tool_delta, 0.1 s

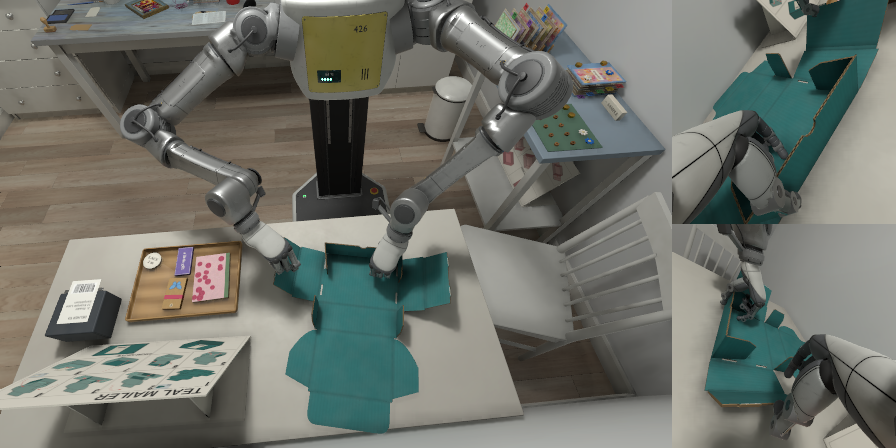R -149 779 345, 9 98 -15, 78 -16 -60, 22, tips 15 24 122, 17 78 124, 7 47 80, -11 43 71. L 121 852 372, 10 98 16, 50 -19 84, 35, tips 12 -8 133, 18 -72 133, 7 -47 79, -11 -43 70. Base. Camera 873, -1 86 52, 100 1 0

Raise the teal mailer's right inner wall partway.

R520537479499502489495t501505499i500501500m500500500r500500500 L500500515496500500513t500499500i499474503m500500500r500500500 B500500500
